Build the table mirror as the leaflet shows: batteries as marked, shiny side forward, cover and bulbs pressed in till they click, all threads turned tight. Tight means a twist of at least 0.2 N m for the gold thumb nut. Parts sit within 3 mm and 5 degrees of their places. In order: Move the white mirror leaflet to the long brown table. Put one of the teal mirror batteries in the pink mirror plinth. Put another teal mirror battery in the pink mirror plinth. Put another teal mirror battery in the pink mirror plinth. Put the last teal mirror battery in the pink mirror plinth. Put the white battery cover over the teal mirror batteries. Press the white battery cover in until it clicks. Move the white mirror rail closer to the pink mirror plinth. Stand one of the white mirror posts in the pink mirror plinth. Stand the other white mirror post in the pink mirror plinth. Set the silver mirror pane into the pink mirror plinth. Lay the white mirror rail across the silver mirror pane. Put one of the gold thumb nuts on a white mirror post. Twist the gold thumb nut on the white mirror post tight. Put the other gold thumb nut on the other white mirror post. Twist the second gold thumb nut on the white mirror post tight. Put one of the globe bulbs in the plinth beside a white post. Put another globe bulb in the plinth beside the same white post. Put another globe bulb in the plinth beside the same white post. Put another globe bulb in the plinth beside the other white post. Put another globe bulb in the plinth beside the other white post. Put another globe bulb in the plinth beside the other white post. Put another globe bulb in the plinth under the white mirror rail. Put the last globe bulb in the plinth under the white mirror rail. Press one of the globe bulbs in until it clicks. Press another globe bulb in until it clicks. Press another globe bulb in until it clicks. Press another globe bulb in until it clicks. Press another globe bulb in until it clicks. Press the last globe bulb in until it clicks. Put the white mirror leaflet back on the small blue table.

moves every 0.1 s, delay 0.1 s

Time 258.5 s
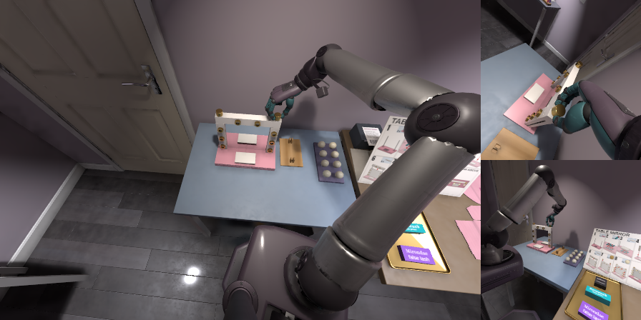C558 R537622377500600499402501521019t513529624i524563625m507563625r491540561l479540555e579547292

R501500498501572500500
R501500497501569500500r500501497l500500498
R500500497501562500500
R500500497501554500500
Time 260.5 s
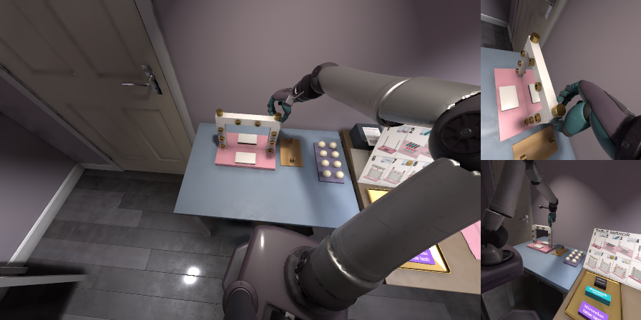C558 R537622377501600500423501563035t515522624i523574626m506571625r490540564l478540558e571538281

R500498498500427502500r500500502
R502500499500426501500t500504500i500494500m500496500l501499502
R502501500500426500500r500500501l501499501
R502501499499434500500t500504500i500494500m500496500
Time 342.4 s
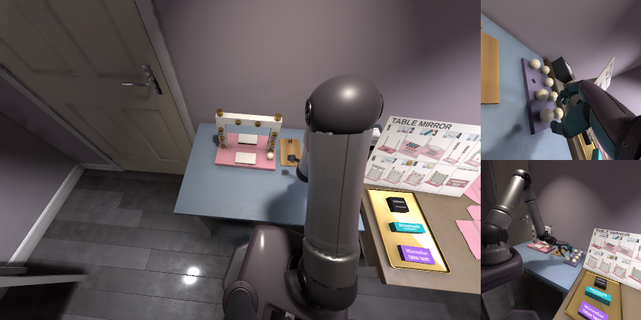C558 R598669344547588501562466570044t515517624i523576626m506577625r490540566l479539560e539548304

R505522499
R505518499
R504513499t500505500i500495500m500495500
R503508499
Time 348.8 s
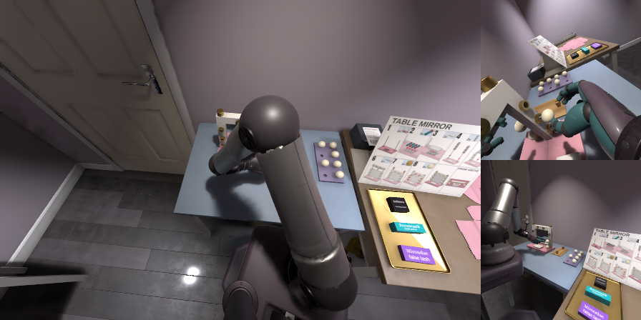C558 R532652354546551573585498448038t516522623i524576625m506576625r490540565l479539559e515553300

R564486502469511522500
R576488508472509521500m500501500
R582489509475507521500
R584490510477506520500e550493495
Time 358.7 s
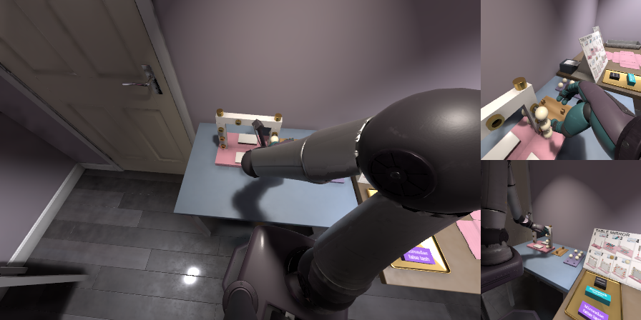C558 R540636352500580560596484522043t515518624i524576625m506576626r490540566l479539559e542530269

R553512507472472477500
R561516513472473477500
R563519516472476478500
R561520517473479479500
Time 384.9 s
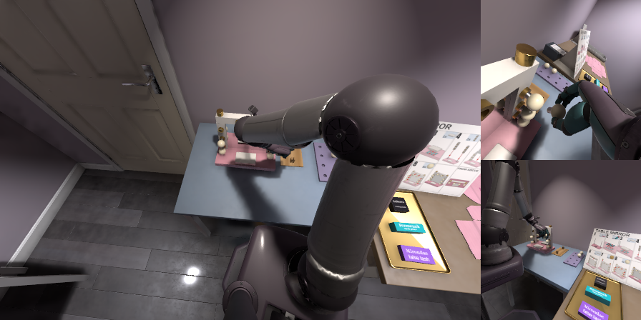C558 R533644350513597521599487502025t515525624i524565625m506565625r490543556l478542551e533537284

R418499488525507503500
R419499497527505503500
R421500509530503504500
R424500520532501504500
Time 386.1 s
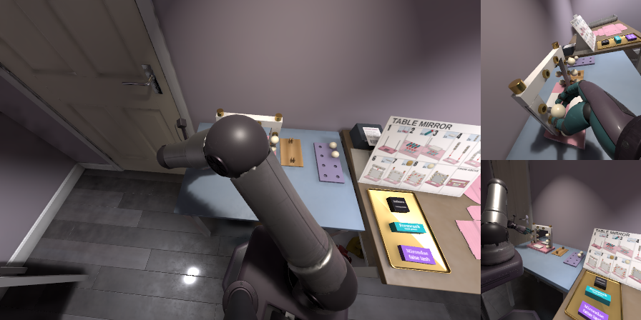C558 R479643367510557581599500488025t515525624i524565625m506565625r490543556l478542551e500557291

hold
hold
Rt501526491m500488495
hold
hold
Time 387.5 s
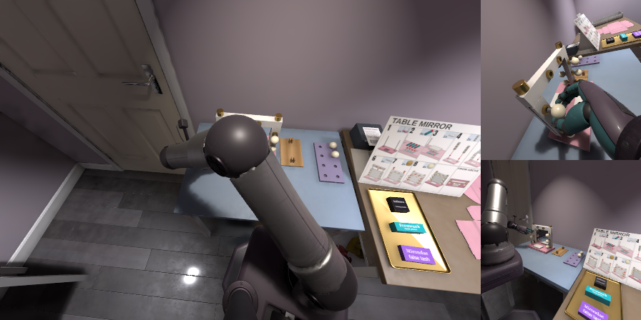C558 R479643369507554584600500491025t515525624i524565625m506565625r490543556l478542551e500556291

R502499505
R501499504
hold
hold
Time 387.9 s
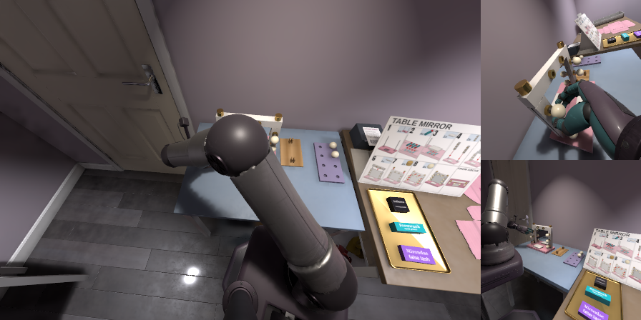C558 R480643371507555584600500491025t515525624i524565625m506565625r490543556l478542551e500557292

hold
Rt501520495i499491498m500491497
R501499500t500507499i500497499m500497499
Rt500499500i500501500m500501500
Rt500497500i500503500m500503500
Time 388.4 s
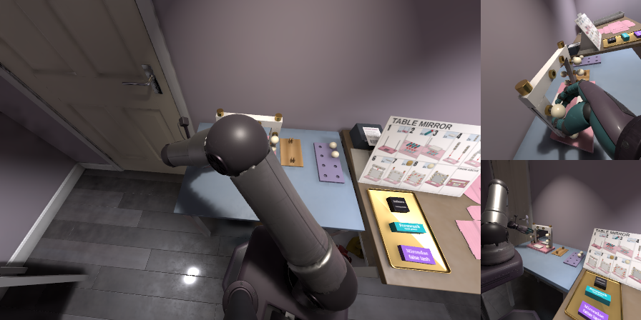C558 R480642371507554584600500491027t514524624i524566625m506566626r490543556l478542551e500557292

Rt500496500i499505500m500505500
Rt501488500i500514500m500514500r500498504l500500503
Rt501491500i500511500r500499503l500499503
Rt501495500m500508500r500498507l501498506
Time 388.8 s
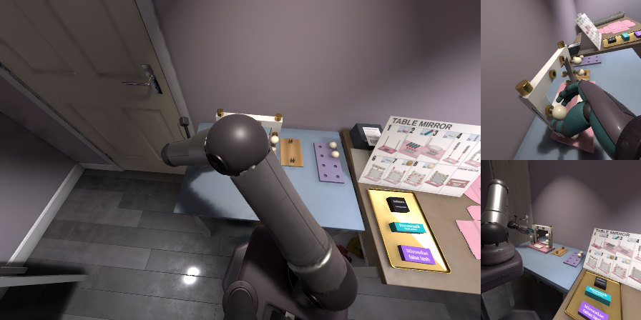C558 R480642371507554584600500491048t515514624i524578625m506578626r490542559l478541553e500557292

Rr500500504l500499504
R500496493m501499500r500500504l500500503
R499490484r500500502l500500502
R501483474499499500500t500505500i500499500m500498500r500499503l501499502
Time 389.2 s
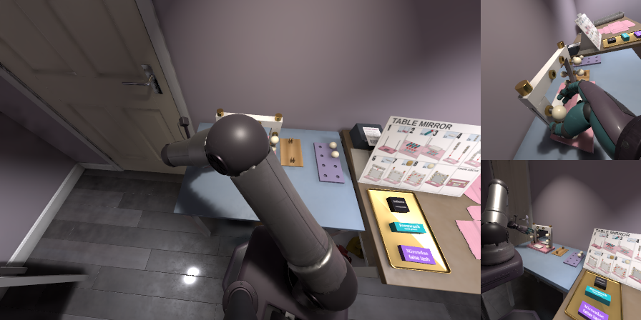C558 R480642370507554584600500491050t515514624i524579625m506580626r490541564l478540557e501556291

R505478469496498500500t500513499i499495500m500495499r500499501l501499501
R519475468489497499500t500505499i500497500m500497499r500499502l500499501
R538474471480495499500t501512498i499492499m500492498r500500499l500500499
R557476478473493498500t500495500i501500500m500501500r500500501l500500501
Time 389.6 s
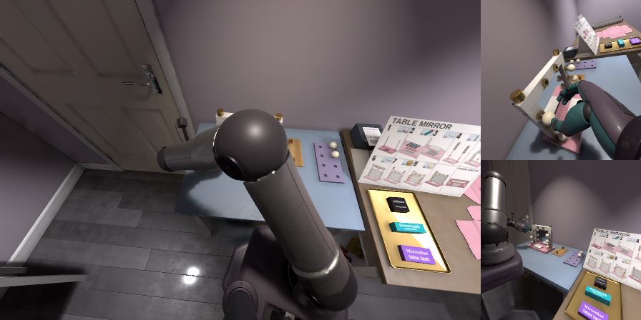C558 R485634360505563578600499495037t515523623i523575625m506575625r490540565l479539559e510546285

R571480485470492498500i500501500
R578487493470493498500t499492501
R581492500471493498500
R581497505473494498500e539485483
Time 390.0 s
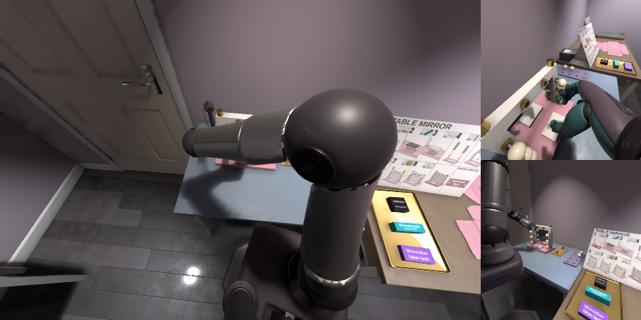C558 R508630356501585553600496504043t515518624i523576625m506577625r490540566l479539560e530534277

R581500508474495497500e530491489
R581503511475495497500
R581505513475496497500
R580507515476496497500
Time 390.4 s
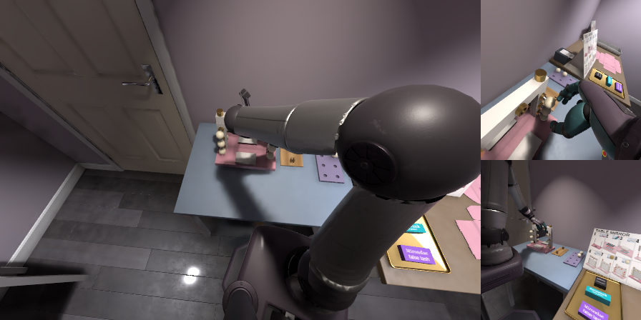C558 R535631359501597526599496511044t515517624i523576625m506577625r490540566l479539560e539532275

R580510516476496497500
R579513517476495497500
R579516517476496497500
R578519517476496496500
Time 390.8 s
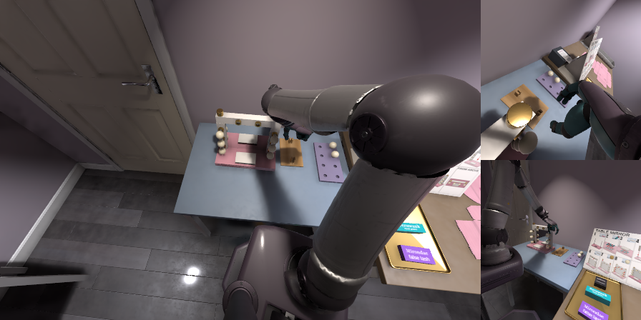C558 R561636363504600498598496517044t515517624i523576625m506577625r490540566l479539560e545535284

R577523517477496496500
R575527518477496496500e520532550
R574531518478496496500
R571535518478496496500
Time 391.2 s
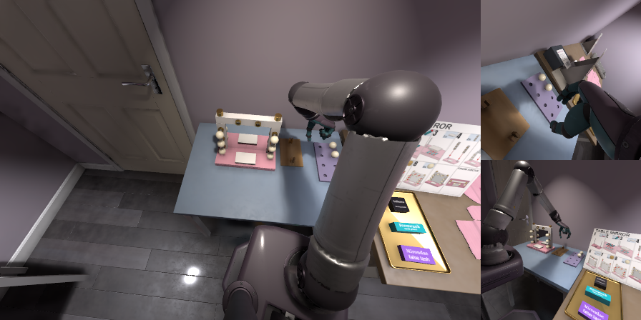C558 R586644369509596472598498522044t515517624i523576625m506577625r490540566l479539560e552545300

R569540517479496496500
R564542515481496496500
R558543513484497497500
R545540509488497498500
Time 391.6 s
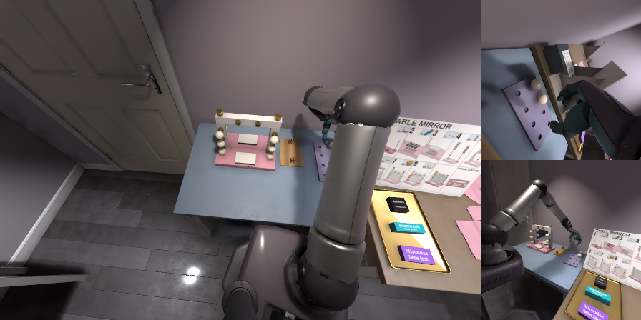C558 R607657373514586451596500526044t515517624i523576625m506577625r490540566l479539560e561562316

R531536503492498498500e511537522
R517527498
R507516497
hold
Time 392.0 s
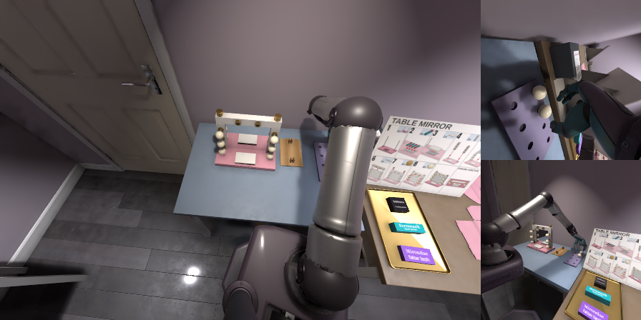C558 R616667374516582445596500528044t515517624i523576625m506577625r490540566l479539560e564572321

hold
hold
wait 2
R500507497
R500515494
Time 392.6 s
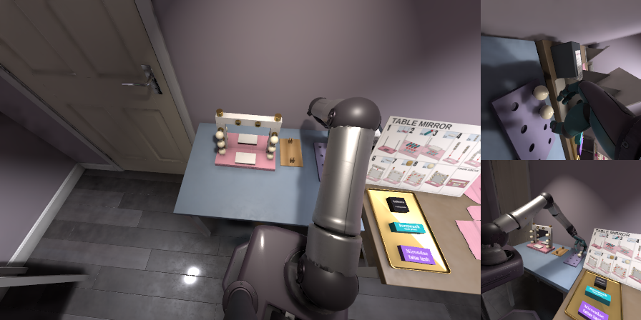C558 R616668374516582445596500528044t515517624i523576625m506577625r490540566l479539560e564572322

R501521492
R502521492
R502518493
R502514495t500505500i500495500m500496500
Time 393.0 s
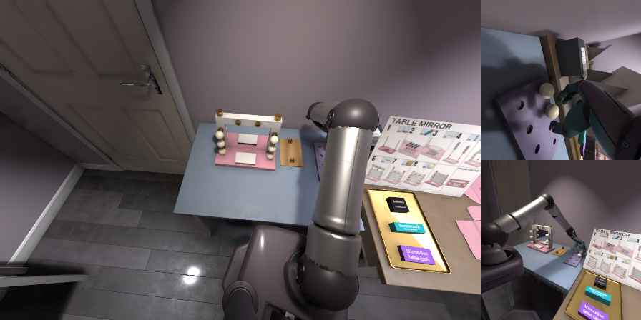C558 R616674372516582445596500528044t515517624i523576625m506577625r490540566l479539560e565575323

R501508496
R501504497t500505500m500496500
Rt500504500i500496500m500496500
Rt500504500i500496500m500496500
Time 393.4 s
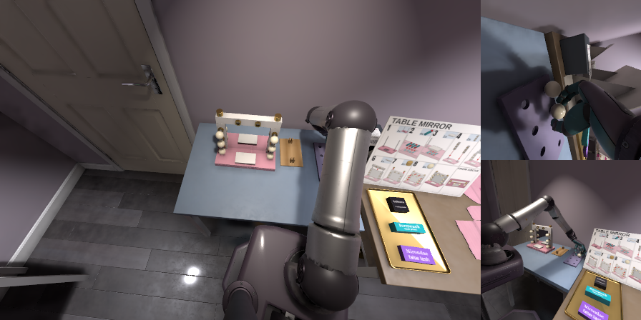C558 R616677371516582445596500528034t515522624i523571625m506573625r490540566l479539560e565576323

R500500499i500496500m500496500
Rt500504500i500496500m500496500
Rt500499500i500501500m500496500
Rt500501500i500499500m500501500
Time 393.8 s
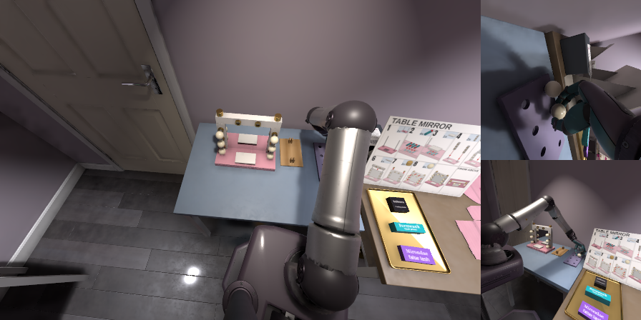C558 R616678371516582445596500528028t515524625i524568626m506568625r490540566l479539560e565576323

Rt501511498i499495499m500497499r500500499l500500499
Rt502521494i499490497m500493497r500500497l501500497
R500500498t502519495
Rt501518495i499490497m500490497r500500497
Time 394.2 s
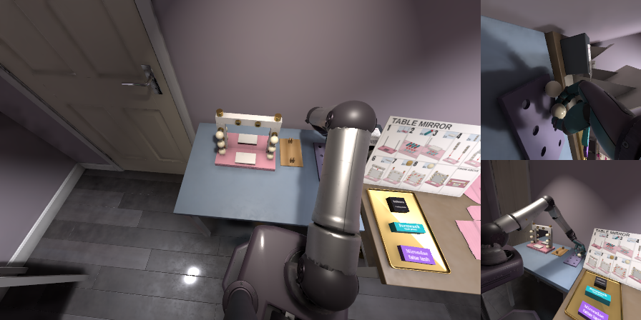C558 R616678371516582445596500528026t515527624i524567625m506568625r490540564l479539558e565576323

Rr500500497l501500497
Rt501518495i499489498m499490497
Rt501519495r500500497
Rt502520494r500500497l500500498
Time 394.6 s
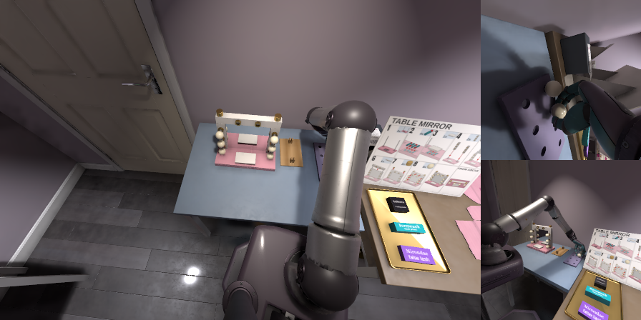C558 R616678371516582445596500528025t515527624i524566625m506568625r490540561l480539555e565576323

Ri498490497l500500498
R500495499t502521493m500490496r500501497l500501498
R500486499t502522493i498489497m500489496
R500476499l500501499
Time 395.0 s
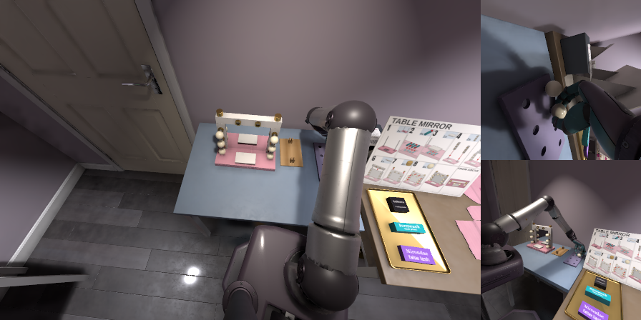C558 R616677371516582445596500528025t515527624i524566625m506567625r491541558l479540552e565575323

R499467499501501500500t502522493r499501499l500501499
R490461497508503502500t502523493e493469482
R475457495519506504500i498488496r499501499l500501499
R459456489530508505500t502524492m500488495r500502499
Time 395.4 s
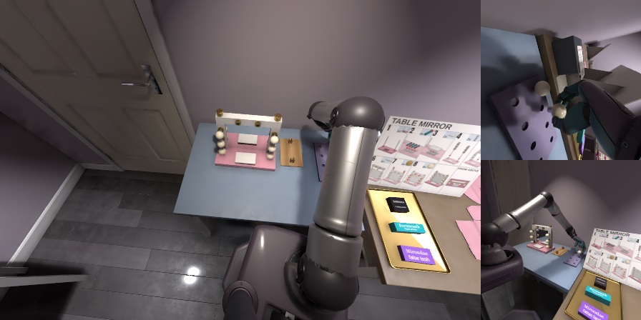C558 R614667371514585449596500526025t515527624i524566626m506567625r490542557l479541551e563565317

R445456482536510505500
R438460476538510505500i498488496
R434465472536510504500
R433470469532509503500
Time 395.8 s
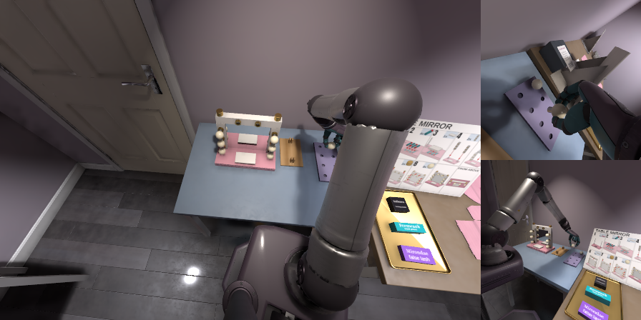C558 R596653367506599485599496515024t515527624i524566625m506567625r490543556l478541551e554544298

R432473468529508503500
R432475468527507502500
R431477468525507502500
R430479470524507501500
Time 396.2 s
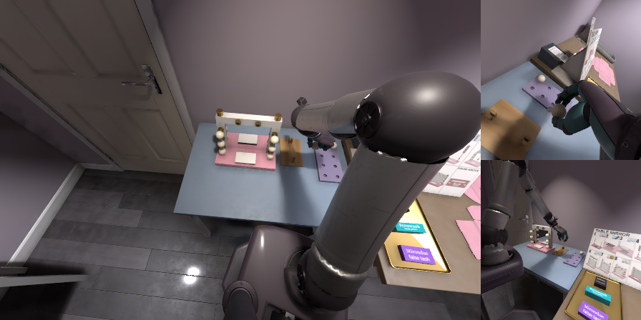C558 R574644359504598518600495505024t515527624i524566625m506567625r490543556l478541551e545533279

R428480473523507501500
R427480477523507501500
R425481481524506501500
R425482488526506501500e477500496
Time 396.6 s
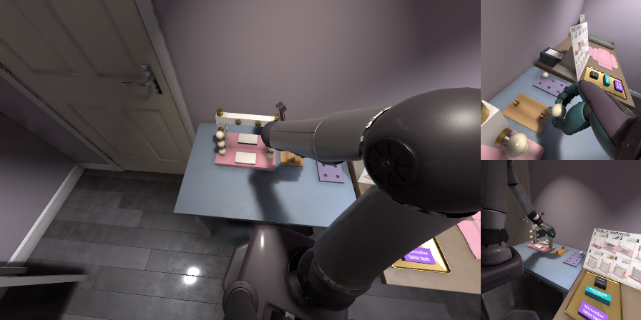C558 R550637351506590544600496496024t515527624i524566625m506567625r490543556l478541551e540530269

R425483497528505500500e470505508
R431485510529504500500
R441489522529502500500
R457493530524501501500
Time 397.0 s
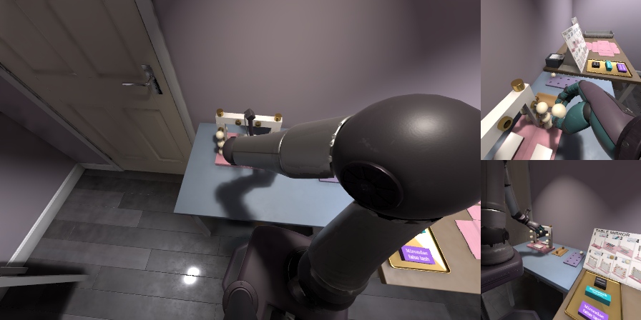C558 R526632352509572569599498490024t515527624i524566625m506567625r490543556l478541551e530533274

R475496532517500501500
R490497526
R498498516
R500499506502500500500
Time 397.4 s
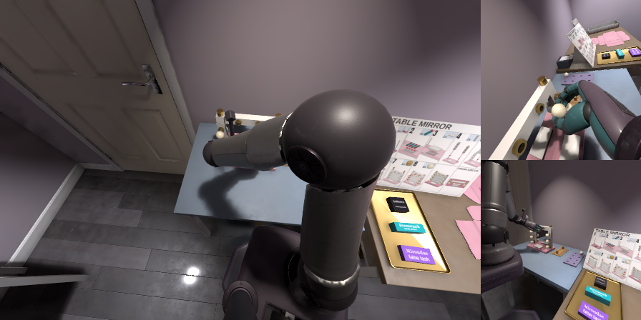C558 R517630362509558581599500489024t515527624i524566625m506567625r490543556l478541551e525537280

hold
hold
hold
R501499499500499500500
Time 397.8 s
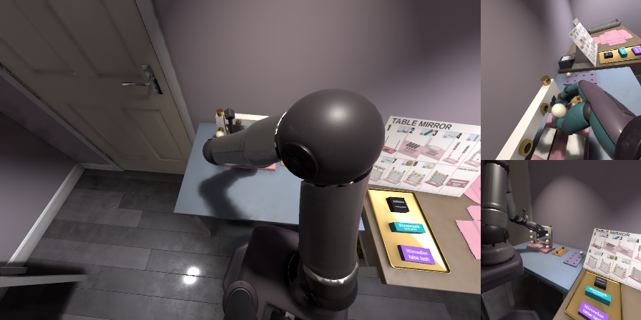C558 R517630363509557582599500489024t515527624i524566625m506567625r490543556l478541551e524537280

R502499501500498500500
R503498502501497500500
R504498503501497500500
R503498504501497500500
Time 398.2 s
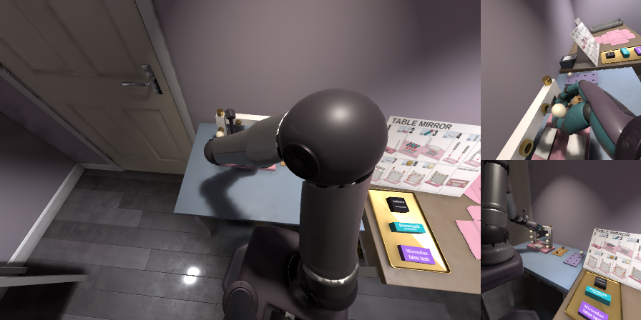C558 R517629364507557582600500491024t515527624i524566625m506567625r490543556l478541551e525537280

R503499504
R502499504
R502499505
R501499505
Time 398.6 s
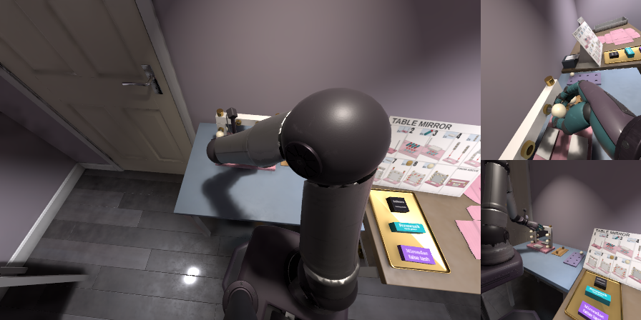C558 R518629366506556582600500493024t515527624i524566625m506567625r490543556l478541551e525537280

hold
hold
hold
Rt502519494i498491497m500491497
R501499500t501507498i499497499m500497499
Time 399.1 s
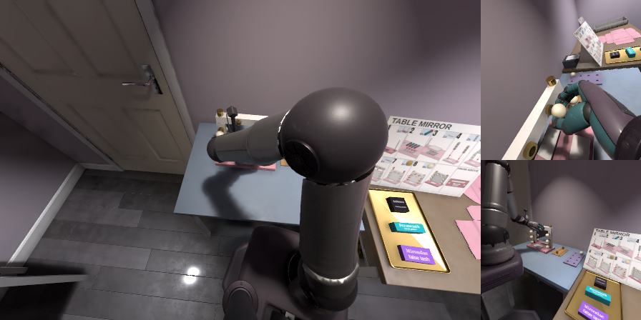C558 R518629367506556582600500493024t515527624i524566625m506567625r490543556l478541551e525537281

Rt500499500i500501500m500501500
Rt500497500i500503500m500503500
Rt500495500i500505500m500505500
Rt500488500i500513500m500513500r500498504l500500503
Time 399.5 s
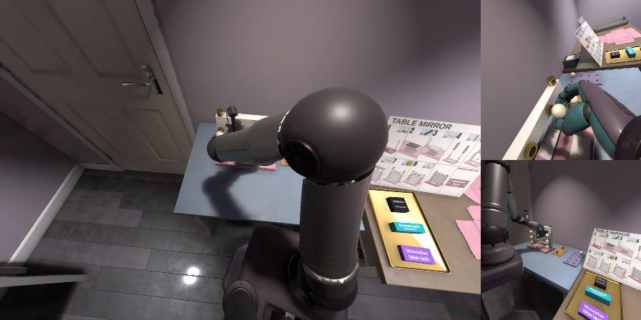C558 R518629367506556582600500493030t515524624i524568625m506569625r490543556l478541551e525537281

Rt500490500i500511500m500510500r500499503l500499503
R500500499t500494500i500507500m500506500r500498507l501498506
Rr500500504l500499504
R500496494r500500504l500500503
